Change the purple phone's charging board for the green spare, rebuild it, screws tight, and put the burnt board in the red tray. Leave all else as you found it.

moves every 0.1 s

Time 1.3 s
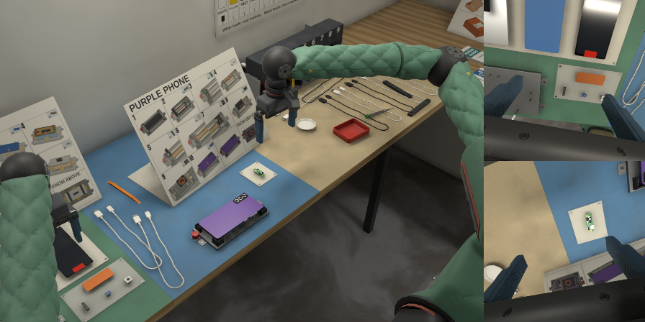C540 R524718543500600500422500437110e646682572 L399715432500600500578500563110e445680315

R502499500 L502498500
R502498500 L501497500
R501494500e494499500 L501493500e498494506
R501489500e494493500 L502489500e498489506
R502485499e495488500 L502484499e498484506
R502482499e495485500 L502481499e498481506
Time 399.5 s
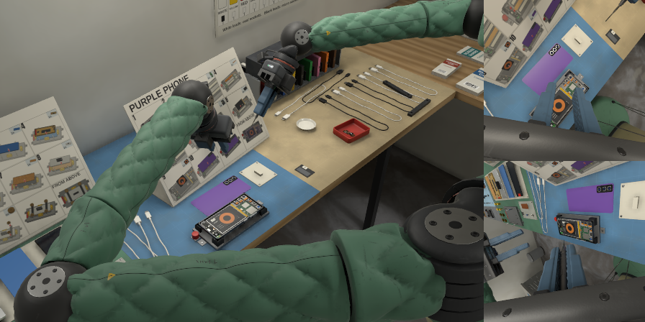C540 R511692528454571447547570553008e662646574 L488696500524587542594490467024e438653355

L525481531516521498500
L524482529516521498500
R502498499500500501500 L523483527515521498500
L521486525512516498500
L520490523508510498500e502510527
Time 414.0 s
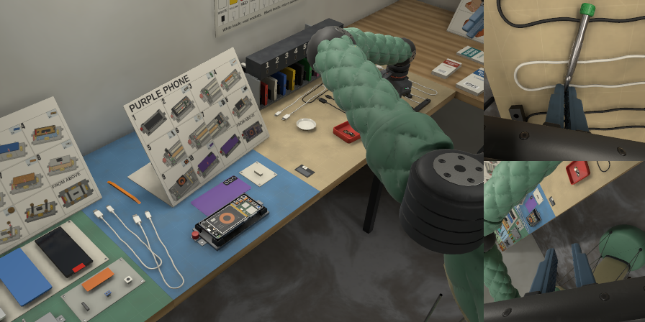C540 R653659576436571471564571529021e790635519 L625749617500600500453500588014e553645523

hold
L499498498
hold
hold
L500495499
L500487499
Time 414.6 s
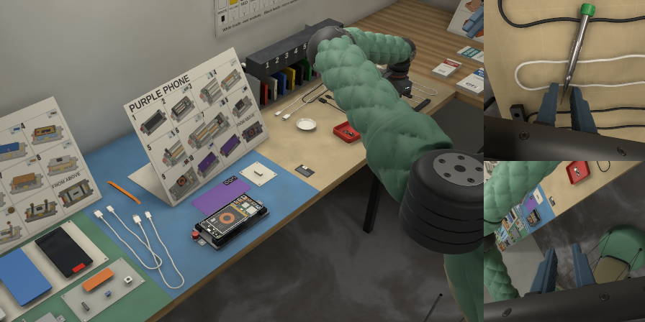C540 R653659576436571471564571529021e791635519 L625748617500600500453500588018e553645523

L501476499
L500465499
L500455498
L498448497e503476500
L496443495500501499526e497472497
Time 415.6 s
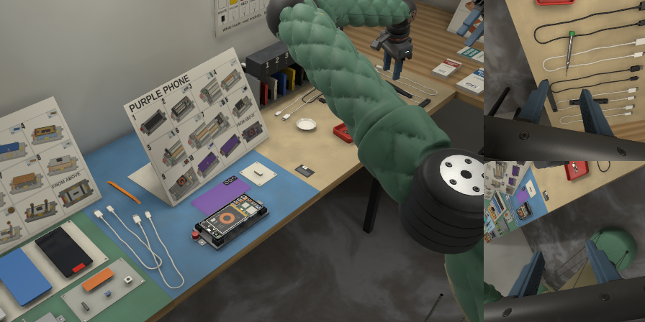C540 R650665574443575467561566544061e788636522 L616708606511599513468491594044e527618513

R485529489513478495500 L469481462514517489500e434501466
R485530488514477494500 L469483459514518489500e435505462
R486530489514476494500 L470481458514518489500
R486530489514476494500 L470482458514517489500
R485531490514476494500e471505521 L469482458514518489500
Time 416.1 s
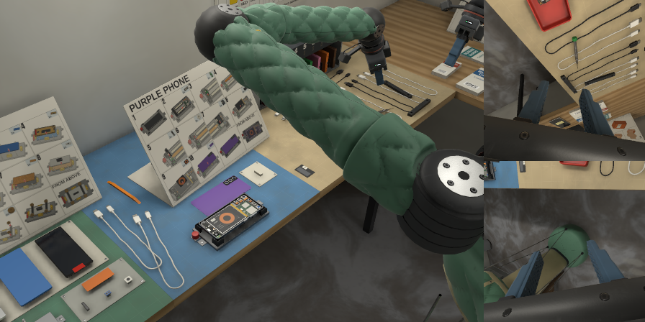C540 R643681569465588468540545580061e777638530 L600699586535588530494470595044e491618490

R485529491513477494500e473503519 L469482458514518490500
R485530491514476494500e471503519 L468482457514518489500
R484531490514476494500 L468483456514518489500
R484530491514476494500 L468481456514518489500e456534440
R485530492514476494500 L468481456514518489500e461535439
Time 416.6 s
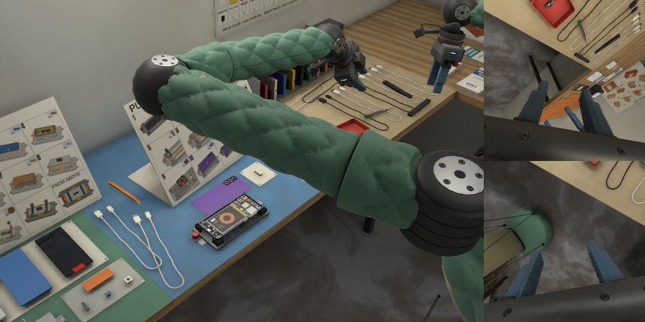C540 R636696565484596478509523597061e765639538 L586690567558573536513448585044e464630460

R485529492514476494500 L469481456514518489500
R484529492514476494500 L469481456514518489500
R486526493512479495500 L472483460513516490500
R489521495510483496500 L478487468510513492500
R494514497507488498500 L486491478507509494500
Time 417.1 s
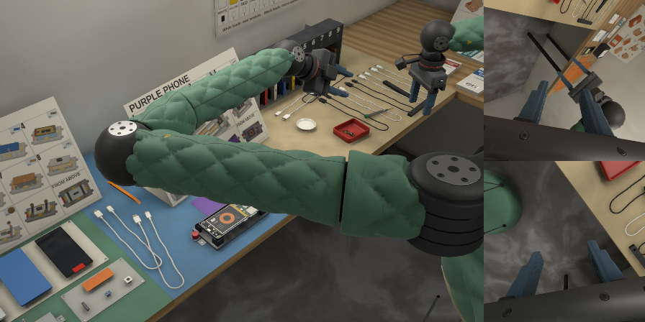C540 R628710562499600497472502596061e753641545 L571682546579553531524428565044e450646430

R498507498 L495495489
R501501499501499500500 L500497497501502499500
hold
R501498499500500500500 L501499499
B500500502
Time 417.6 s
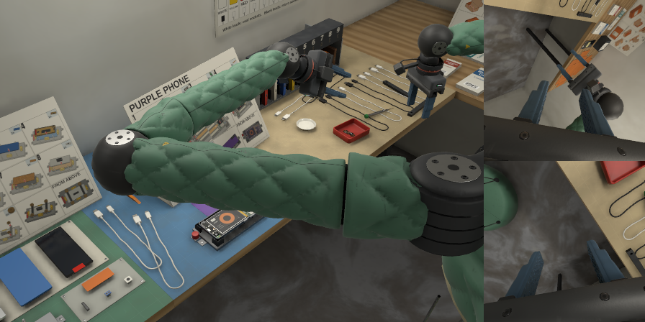C540 R627713562500600500466500594061e752642545 L569681544582550529524425562044e449649426

B501502512
L501499499 B501506527
B502509543
B502511554
B502513566
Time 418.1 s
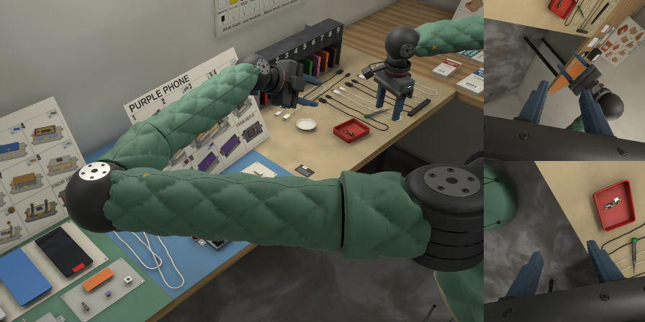C540 R600713558500600500454500589061e729642557 L544681532577550540516425564044e442649403

B502514571
B502515574
B502514569
B502513563
B502510549
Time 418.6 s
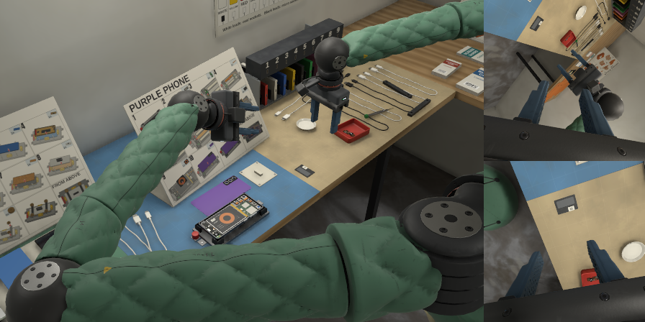C540 R554712541500600500434500575061e680642571 L506681503565550557500425566044e438649353

B502507537
B501504520
hold
hold
hold
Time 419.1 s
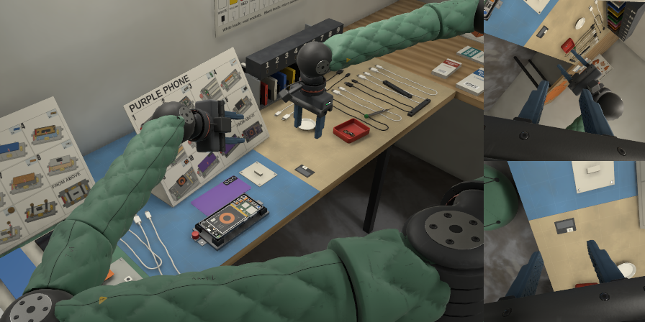C540 R545712537500600500430500572061e666642573 L500681497562550560497425566044e439648340

hold
R500513499500500500497 L500499498 B500500500
R502529501
R503541502
R504543503
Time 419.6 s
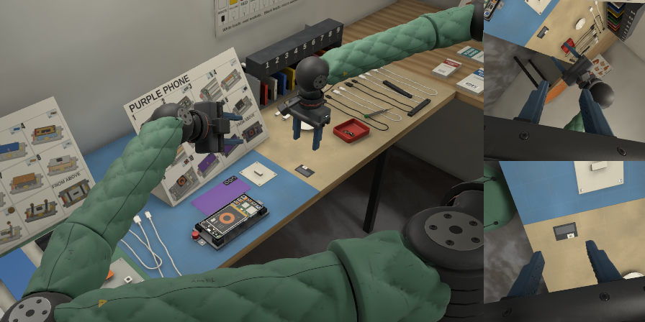C540 R545725537500600500430500572058e665647573 L499681496562550560497425566044e439649339

R503543502e492522498 L503498501
R503544502500501500500e492521498
R502539501
R502530501
R502517500
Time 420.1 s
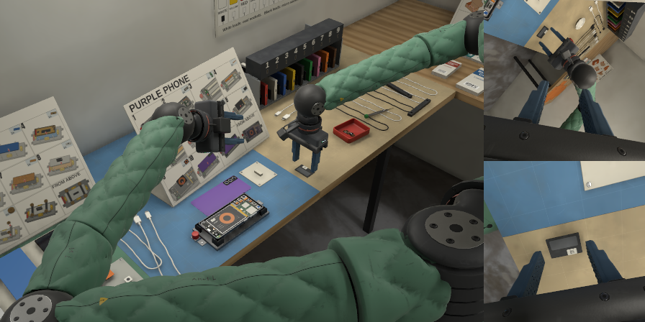C540 R546745538501600500431501572058e663657572 L499681496562550560497425566044e439648339

hold
hold
hold
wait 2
R502499501
hold
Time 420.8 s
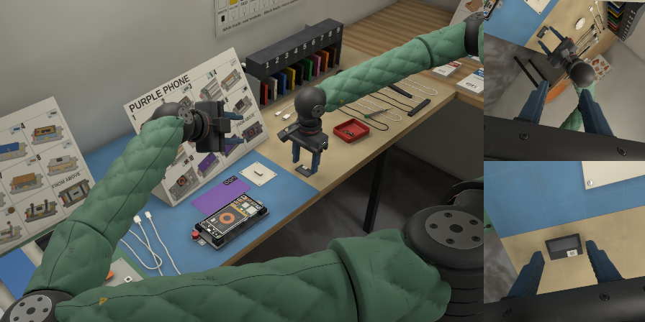C540 R546745538500600500431500572058e663658572 L499681496562550560497425566044e439648339

hold
hold
R501503500
R501507500
R501508500
R501507500501500501500
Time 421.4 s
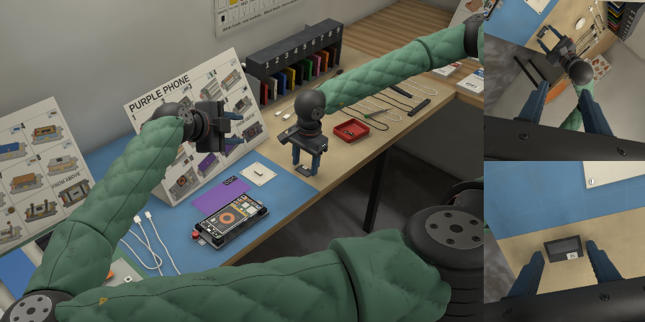C540 R546748538500600500431501572058e663659572 L499681496562550560497425566044e439648339

R501505500
R502502499
R502500499
R501500500500500500497
hold
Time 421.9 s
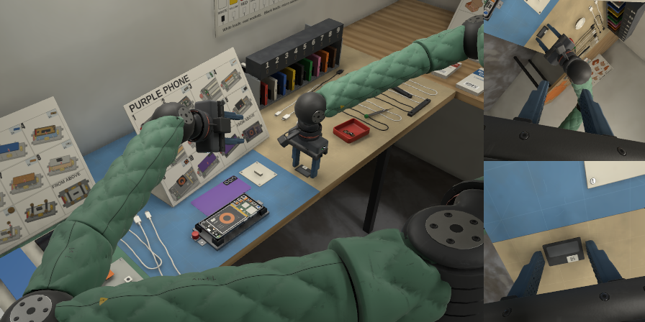C540 R546749538500600500431500572058e663660572 L499681496562550560497425566044e439648339

hold
R501500500500500500497
hold
R501500500500500500497
hold
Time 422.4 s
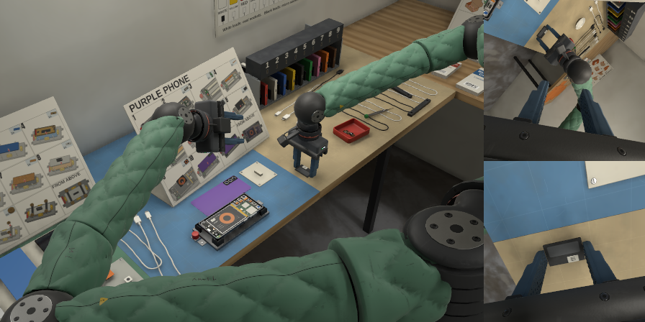C540 R546749538500600500431500572050e663660572 L499681496562550560497425566044e439649339

R501500500501500501497
hold
R502500500500500500500
hold
hold
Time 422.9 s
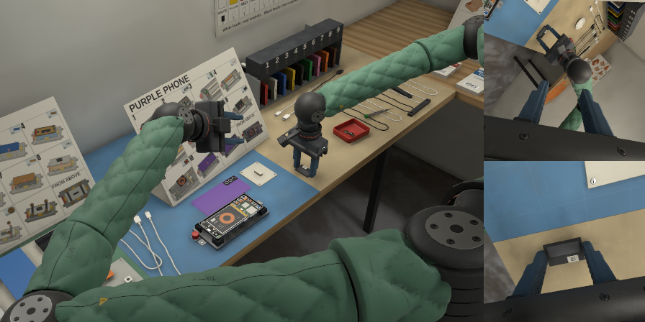C540 R546749538500600500431500572050e663660572 L499681496562550560497425566044e439649339

R501498500
R501496500
R501493500
R501490499
R502486499
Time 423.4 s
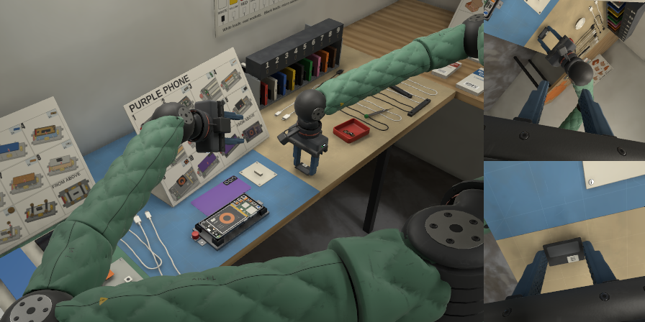C540 R546747538500600500431500572050e663659572 L499681496562550560497425566044e439648339

R502485500
R502489500
hold
hold
R501499500
R500496499
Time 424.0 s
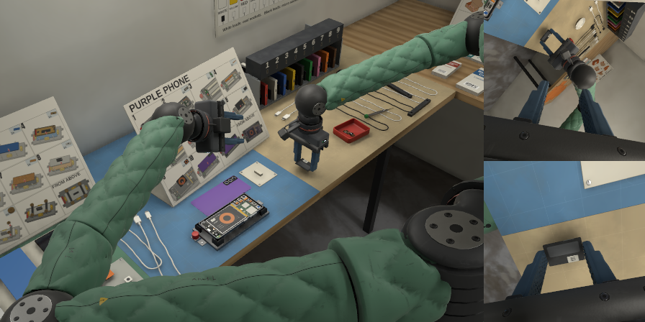C540 R546743538500600500431500572050e664657572 L499681496562550560497425566044e439649339

R498483497e493492501
R496468494
R491455490
R488452487499500501500
R488462487495501503500
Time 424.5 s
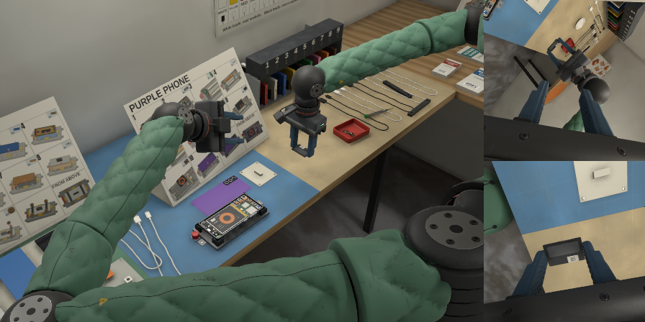C540 R542728535499600500431500572050e661650573 L499681496562550560497425566044e439649339

R490476488489502506500
R493487490485503509500
R494490492484503510500
R494491492483503510500e516515499
R493491491483502510500
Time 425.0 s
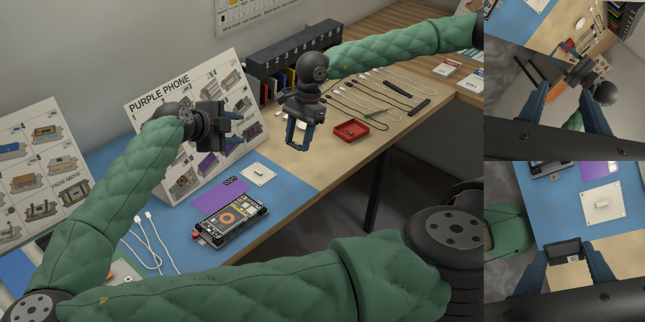C540 R537719529483595474434509575050e668654573 L500681496562550560497425566044e439649340

R493491490483503511500
R493491491484503511500
R493491491484503510500
R493490491483503510500
R492490491483503510500
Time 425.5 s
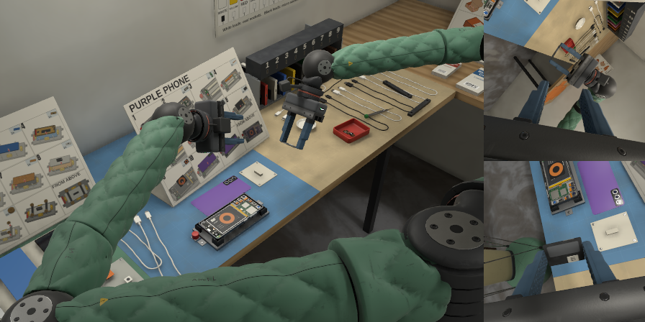C540 R532715525465579450435519574050e676663571 L499681496562550560497425566044e439649339

R492489491483503511500
R493489491483503511500
R493489491483503511500
R492490491483503510500
R492490491483502510500
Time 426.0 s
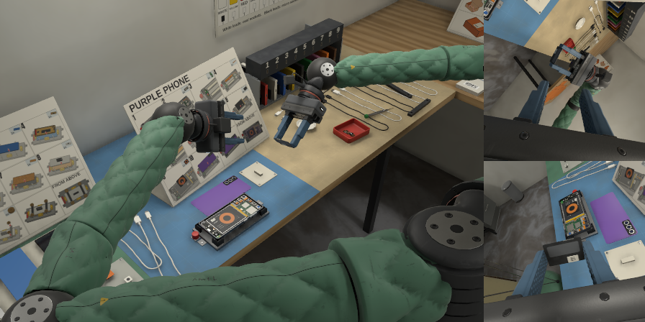C540 R528710520450553432435529570050e681676568 L499681496562550560497425566044e439649339

R493489491483502510500e500532490
R493488492483503511500e500532489
R493488492483503511500
R493489492483503511500
R493488492483503510500
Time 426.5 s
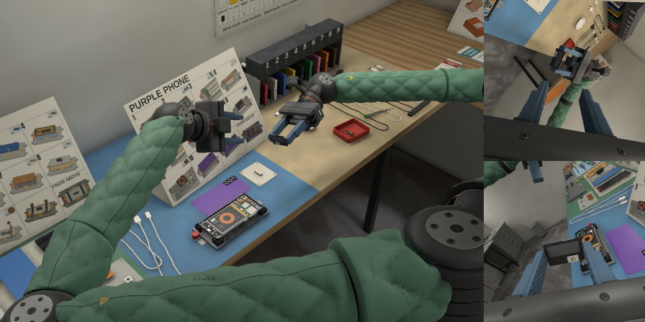C540 R523704517439521423432536564050e683692562 L499681496562550560497425566044e439649339

R493488492483503510500
R493488492483503511500
R493489493483503511500
R493488493483503510500
R494488493483503510500
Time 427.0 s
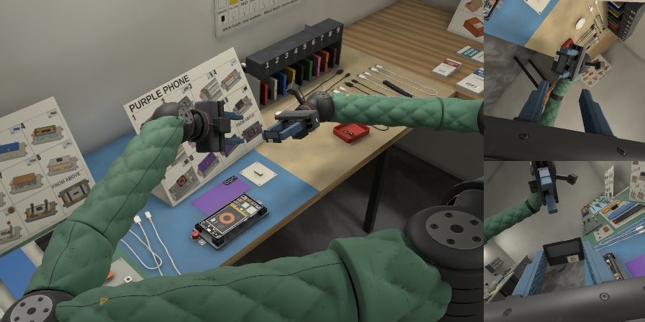C540 R519699513434488426428542556050e682712552 L499681496562550560497425566044e439649339

R494488493483503511500
R494488494483503511500 L503500501
R494488494483503511500 L509504507
R495489495484502510500e483538468 L517510515
R497492497487502508500 L522514519
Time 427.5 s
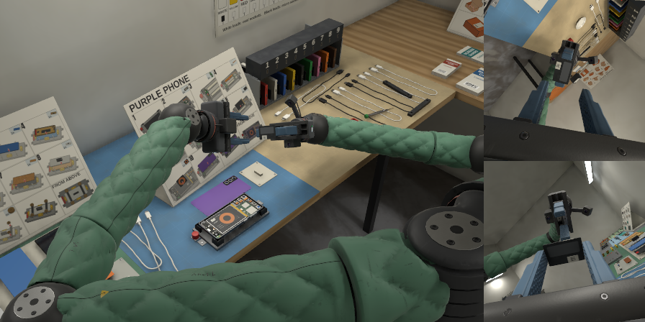C540 R516694511436458436424543548050e676733536 L502683499562550560497425566044e438650344

R499493499491502505500 L522514520
R500496498 L521513519500500500500
L519511516
R501498499500500501500 L513506509
hold
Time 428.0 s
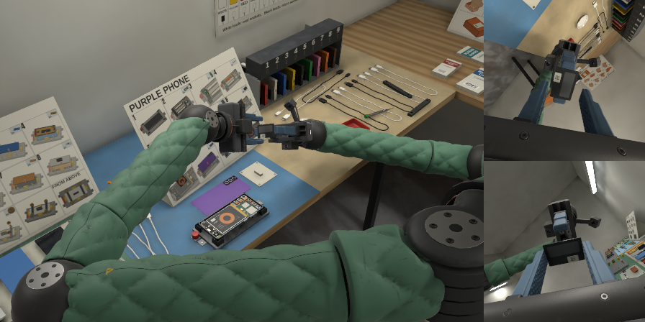C540 R515693511437450440422543546050e674738531 L511690508563550560497425566044e437652355

hold
hold
hold
hold
R502499501 L502499501e500501507
L502500502e500502508
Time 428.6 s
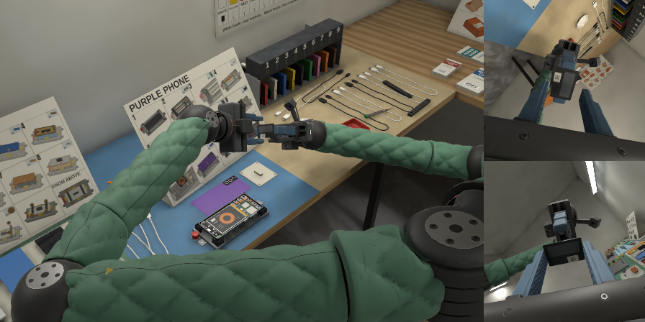C540 R515693511437450440422543546050e674739531 L512690508563550560497425566044e437652355

Le500502507
L502499500
hold
hold
L506501502500501500500
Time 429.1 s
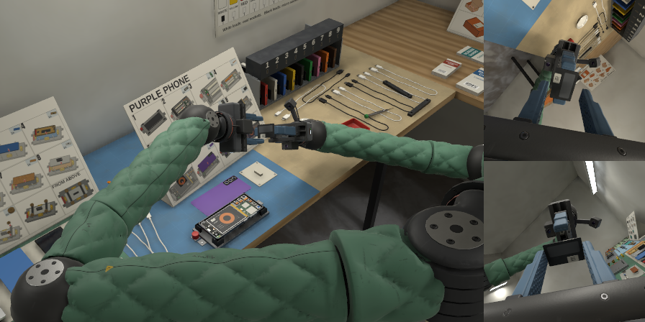C540 R515693511437450440422543546050e674739531 L512690508563550560497425566044e437651356

L510503505
R502499500 L510504506501501501500
L508503505
L506502504
L505501503
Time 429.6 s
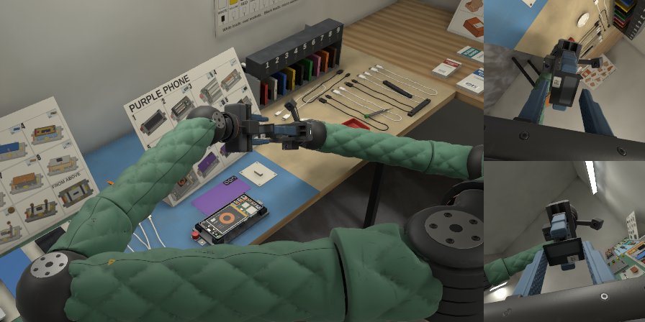C540 R515693511437450440422543546050e674739531 L515692511563550559498424565044e437653360

hold
hold
L502499500500500500497
hold
L502498500500500500497
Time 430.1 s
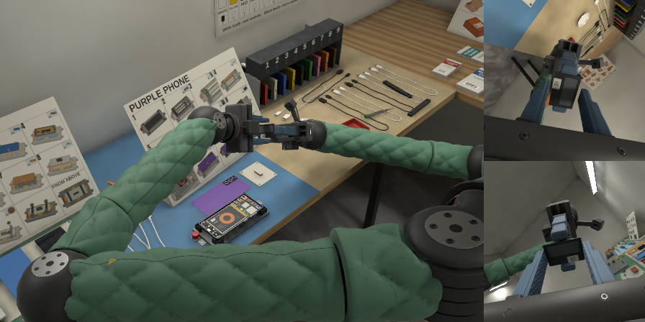C540 R515693511437450440422543546050e674739531 L515693511563550559498424565038e437653360

hold
L501498500500500500497
hold
L501499500500500500497
hold
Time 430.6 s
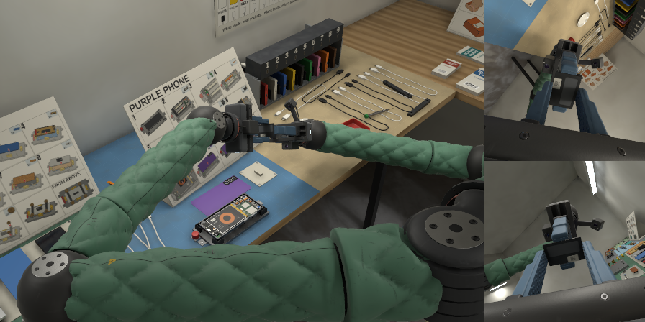C540 R515693511437450440422543546050e674739531 L515693511563550559498425566033e437653360

L502499500500500501497
hold
hold
R502498500500500500512 L502498500500500500500
hold
hold
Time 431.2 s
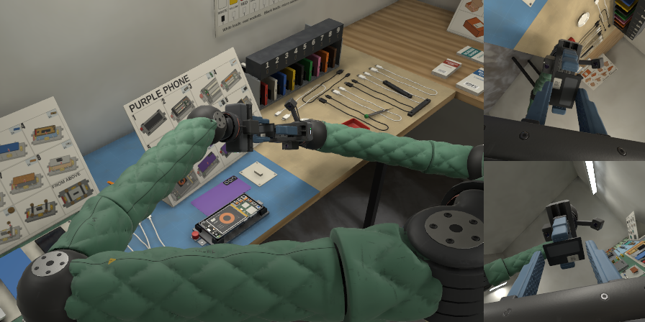C540 R515692511437450440422543546062e674739531 L515693511563550559498425566033e437653360

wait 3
R502499500
R506502504
R512506510
R519510517
R524510521 L501499499
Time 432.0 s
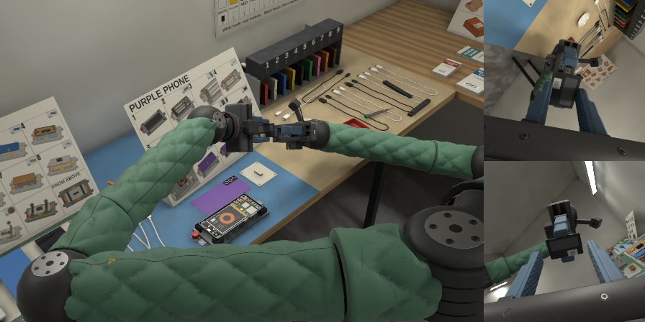C540 R519695515437450440422543546062e678738531 L515693511563550559498425566033e437653361

R526507521504499499500 L497497494
R524502518508499497500 L492496489499501502500
R520498512514499495500 L492502488496503507500
R516498508517500493500 L495510490494506512500e499485512
R515496507519500493500 L497516492492507515500
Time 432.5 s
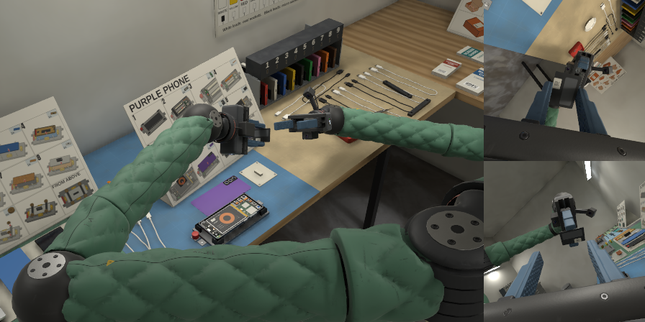C540 R530697522435466433425540553062e690727539 L512694507561558554507428569033e437649359

R515496507519499493500e513456531 L497519491491508516500
R515494506520499492500e512454530 L497521490490508517500
R515494506519499492500e511457525 L497520490490508517500
R515494506519499493500 L496519490491508517500
R515493507519499493500 L496519490491508517500
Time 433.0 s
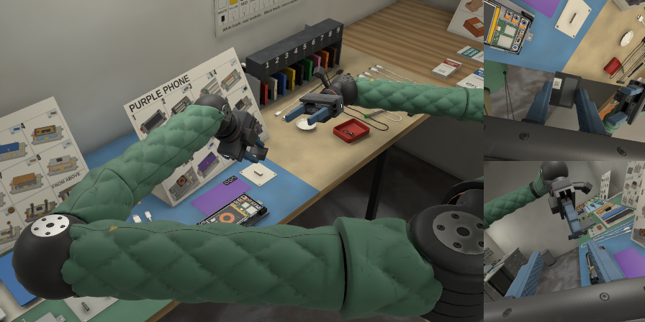C540 R536695526433495426429531563062e699704553 L510704503549579537534444576033e437641367

R514494507519499492500 L495520489491508516500
R515494507520499492500 L495519490490508517500
R515494507519499492500 L494519490490508517500
R515493508519499493500 L495518490491508517500e505487533
R515493509520499492500 L495518490491508517500e505487532
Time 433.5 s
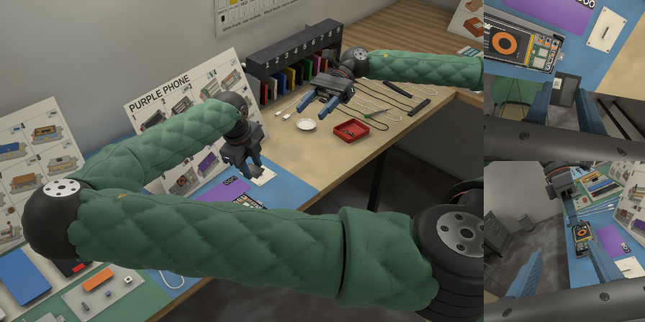C540 R544693530436529429431518570062e705685560 L507715498527595517558470576033e438634379

R515494508519499492500 L495516491491508517500e506488533
R515493508519500492500 L494516491491508516500e507491533
R514494507518499493500 L495515493492507514500
R511493507515499494500 L497521494495505509500
R508496504511499496500 L499529494
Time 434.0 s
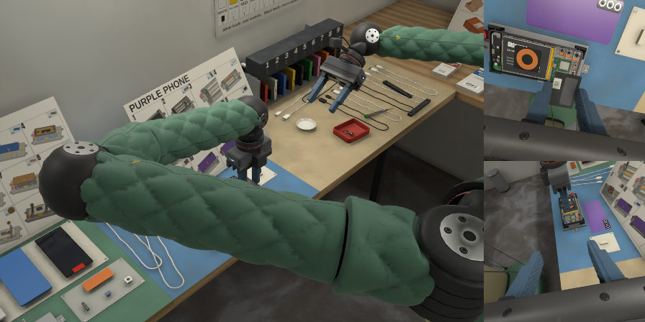C540 R552690535443560444431502573062e709671563 L505725495500600500573499569033e441630392

R504497501506500498500 L498531495
R501498499503500499500 L499527497e501517508
Re495498502 L500516499e501509510
hold
R501497499
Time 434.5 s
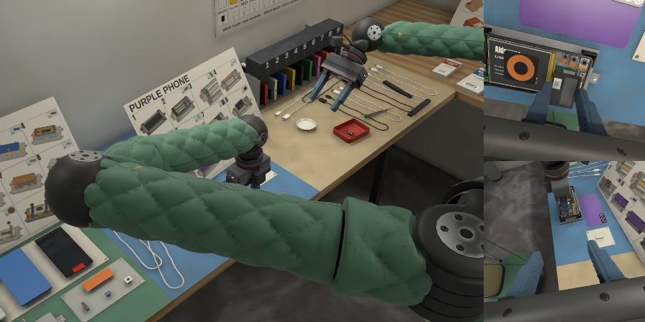C540 R553690536444564448431500573062e709668563 L504737494500600500573500569033e441635394

L501499498
hold
hold
R499499498 L499499498
R498498497 L498499497
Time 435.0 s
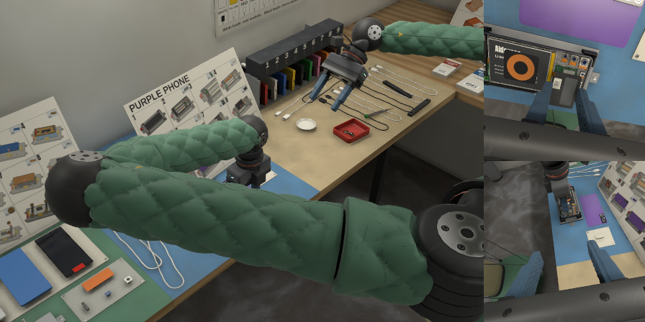C540 R553690536444564448431500573062e709668563 L504737494500600500573500569033e441635394

R498498496
hold
hold
hold
L500504499
L499509499500499500500
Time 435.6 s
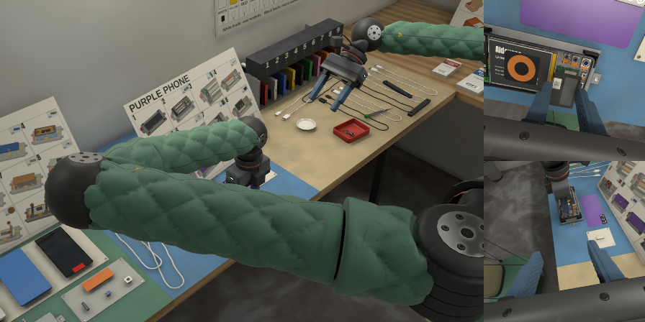C540 R552690535444564448431499573062e709668564 L504738493500600500573500569033e441635394

L499510499
L499507499
L500505499
L500503499
hold
